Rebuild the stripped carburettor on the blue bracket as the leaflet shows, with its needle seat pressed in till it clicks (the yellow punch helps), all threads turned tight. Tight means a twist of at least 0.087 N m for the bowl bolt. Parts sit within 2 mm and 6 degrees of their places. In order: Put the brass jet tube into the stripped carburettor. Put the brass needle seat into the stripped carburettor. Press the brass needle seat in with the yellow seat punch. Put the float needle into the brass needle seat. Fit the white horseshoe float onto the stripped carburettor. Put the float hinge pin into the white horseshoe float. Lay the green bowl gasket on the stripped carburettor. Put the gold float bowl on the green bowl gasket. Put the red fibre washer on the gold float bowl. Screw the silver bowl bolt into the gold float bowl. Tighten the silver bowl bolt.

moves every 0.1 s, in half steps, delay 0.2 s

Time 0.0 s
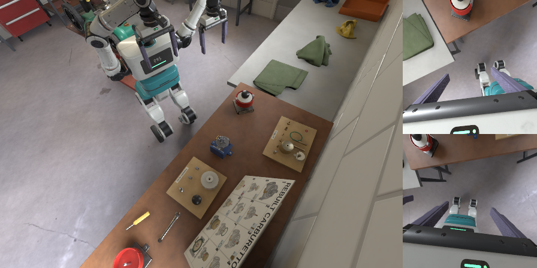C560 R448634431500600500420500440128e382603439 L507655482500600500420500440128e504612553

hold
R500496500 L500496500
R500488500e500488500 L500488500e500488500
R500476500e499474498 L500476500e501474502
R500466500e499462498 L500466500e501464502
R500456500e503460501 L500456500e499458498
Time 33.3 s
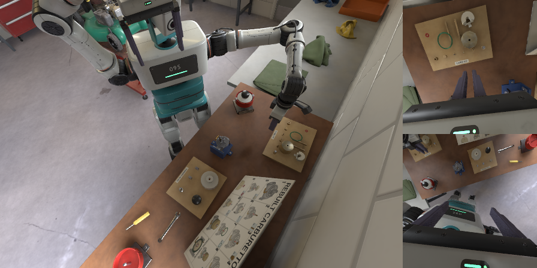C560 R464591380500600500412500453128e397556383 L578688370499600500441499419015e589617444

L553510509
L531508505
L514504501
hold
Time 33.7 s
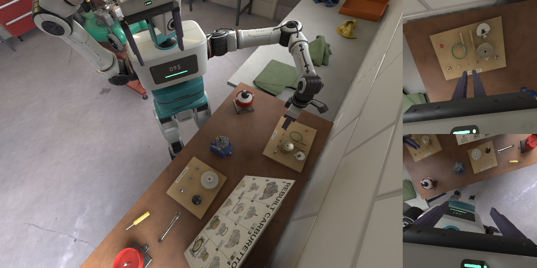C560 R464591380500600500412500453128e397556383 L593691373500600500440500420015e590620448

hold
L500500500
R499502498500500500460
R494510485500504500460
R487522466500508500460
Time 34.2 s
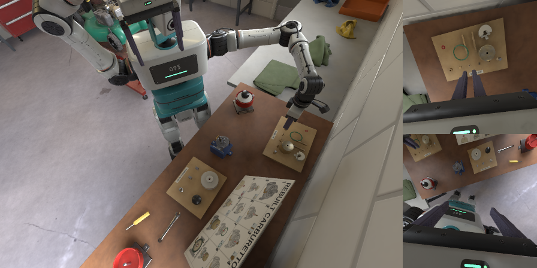C560 R464591380500600500412500453128e397556383 L594691373500600500440500420015e590620448

R476542438500516500500e465512474
R467560413500522500500e453518467
R463574406500528500460e450526461
R463584406500530500460e455530461
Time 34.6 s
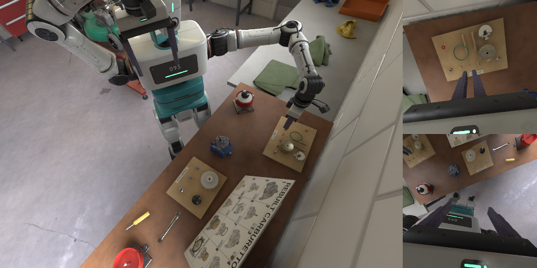C560 R460598370500600500408500461101e392558380 L594691373500600500440500420015e590620448

R464588405498532501460e460530465
R465588407498534501460e464538456
R465590410499534498479e466546448
R465592410499536498500
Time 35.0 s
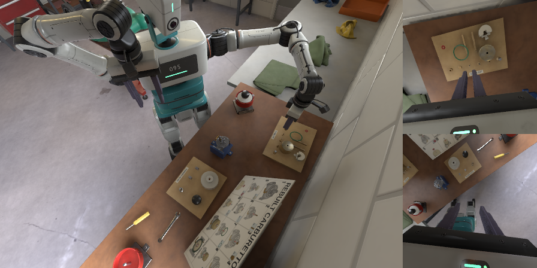C560 R452617349499600500401500484050e383564371 L594691373500600500440500420015e590620448

R466592411498536501500
R466590411498536501500e481550455
R465590410498538501500
R464590408498538501500e486558455
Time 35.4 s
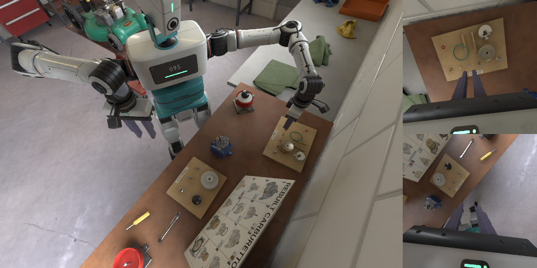C560 R444638329500600500401500512040e376574361 L594691373500600500440500420015e590620448

R465586407497536499500e490558458
R464586405499536498500e493562460
R462584404500536500500e503558464
R462584402498536501500e512552465 Le499492498
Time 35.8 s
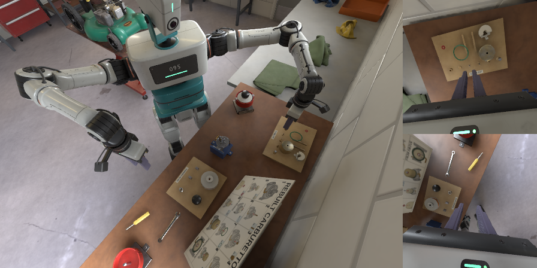C560 R436658308500600500408500540040e373587350 L594691373500600500440500420015e590620448

R464582401497534499500e517558465
R463582403497532499500e524560466
R465588407498530501500
R470592416497528499500
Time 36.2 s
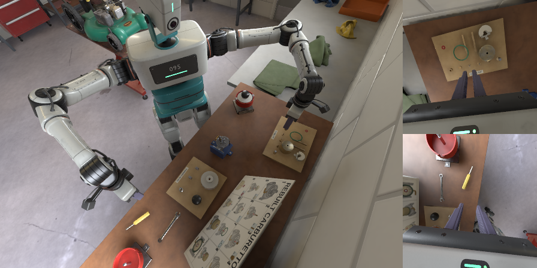C560 R427677287500600501422499563040e376600342 L594691373500600500440500420015e590619448

R479590436497524499500
R487580457497520499500
R499556478497512499500
R504534491
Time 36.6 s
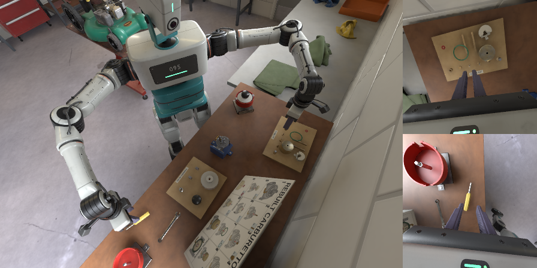C560 R421697271500600501437499577040e384614335 L594691373500600500440500420015e590619448

R503514498
R502504499498500501500
hold
hold
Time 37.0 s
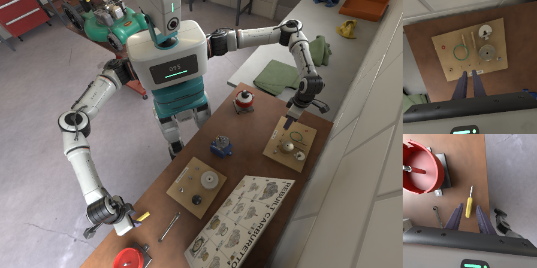C560 R421704269500600500440500580040e387620334 L594691373500600500440500420015e590619448

hold
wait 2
R500512500
R500524500
R501530502
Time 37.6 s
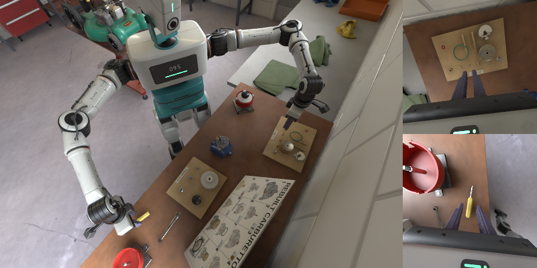C560 R421704269500600500440500580040e387620334 L594691373500600500440500420015e590619448

R503530501
R503528501
R500524500
R500516500
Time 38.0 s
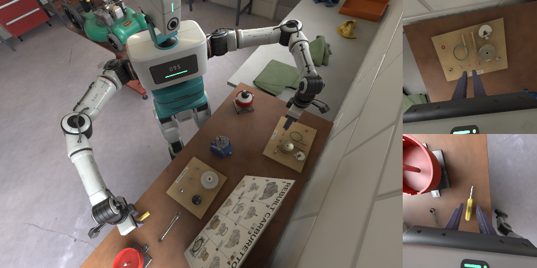C560 R421710269500600500440500580040e387623333 L594691373500600500440500420015e590619448

hold
hold
R500500500500500500460
hold
hold
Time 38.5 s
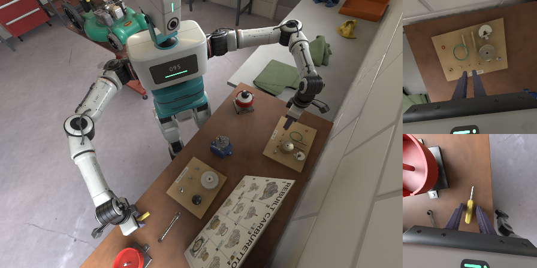C560 R421714269500600500440500580040e388625333 L594691373500600500440500420015e590619448

hold
hold
hold
hold
hold
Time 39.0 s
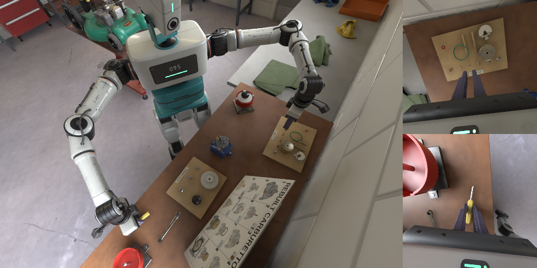C560 R421714269500600500440500580016e388625333 L594691373500600500440500420015e590619448

R500484500
R505466504501500497500
R526448525507500489500
R547440547517500481500
R571438568522500474500e482476505
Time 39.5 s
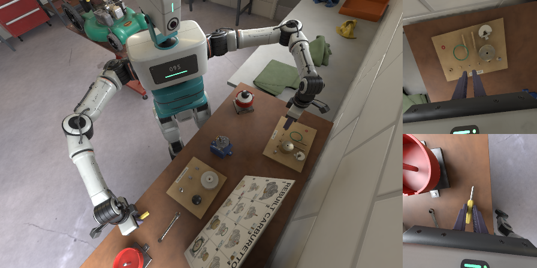C560 R422710270501600500440500580016e387623333 L594691373500600500440500420015e590619448

R586442582526500469500e480478509
R592446588529498465500
R593448590529498463500
R594452592531500462500
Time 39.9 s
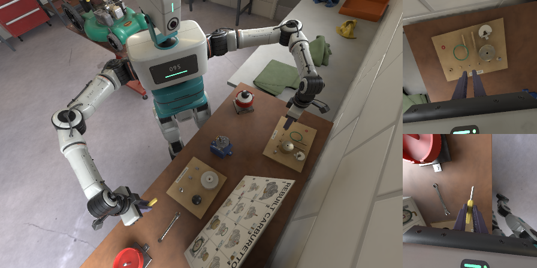C560 R436697284519597515440499580016e382617335 L594691373500600500440500420015e590620448

R596454592531500462500
R598456591532500459500e487524501
R596458592532500459500e490530499
R596462592532500459500e493536499
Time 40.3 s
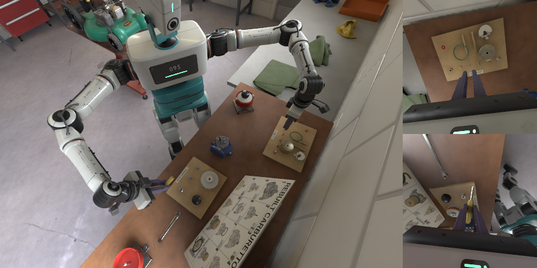C560 R457686304544583535439499579016e378620336 L594691373500600500440500420015e590620448

R596466592532500459500e499542498
R595468591532500459500
R595470591530500460500
R595472591529500463500
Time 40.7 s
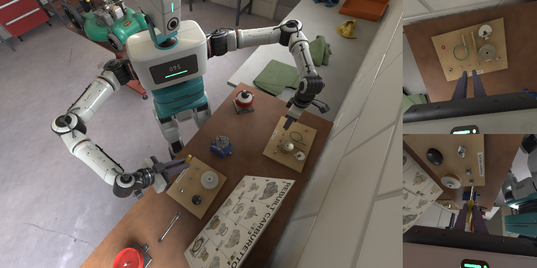C560 R478677324565555552438499579016e377627336 L594691373500600500440500420015e590620448

R594474589528500464500
R587476584525500467500e539564501 L500500500
R577480574521502472500e540556502
R560488558516502479500
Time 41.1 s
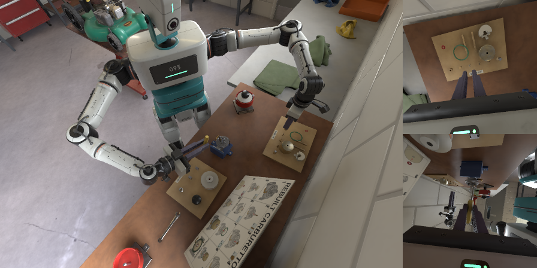C560 R499671345576522561437499578016e382641335 L594691373500600500440500420015e590620448

R543496542511500487500
R525504523505500493500
R508514507
hold
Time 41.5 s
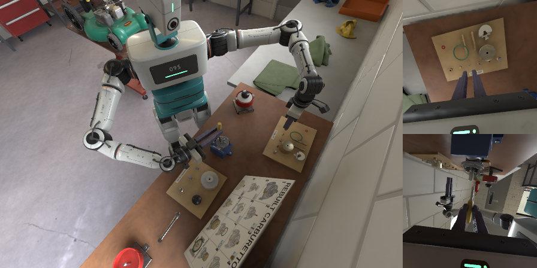C560 R513667358578502563437500578016e389651336 L594691373500600500440500420015e590620448

R500504500
R500502500500500500500
hold
R500500500
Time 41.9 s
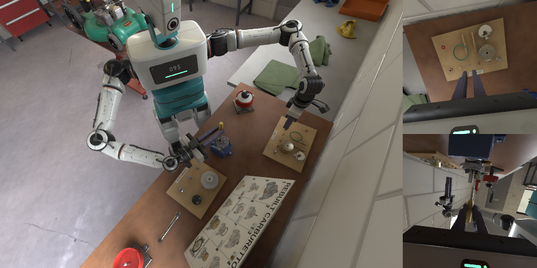C560 R514669359578500562438500578016e390653337 L594691373500600500440500420015e590620448

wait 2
R499500503
R498504504
R498514501
R500522500
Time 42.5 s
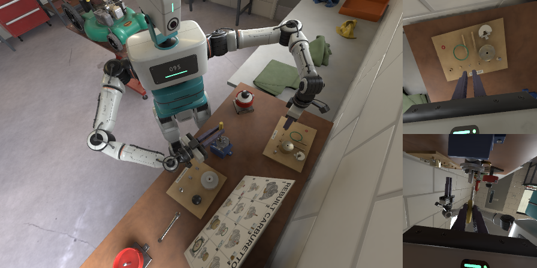C560 R514669359578500563437500578016e390653337 L594691373500600500440500420015e590620448

R500526500
R500528500
R500522500
R500516500
